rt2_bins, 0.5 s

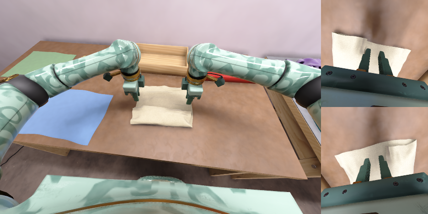R 488 -105 58, -1 -1 -100, -100 0 1, 22. L 491 133 58, -1 1 -100, 100 1 -1, 21. Base. Camera 169 4 481, 54 3 -84, 6 -100 0

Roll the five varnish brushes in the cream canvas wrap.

0 175 139 121 128 128 128 189 174 115 120 128 128 129 198 128 128 128
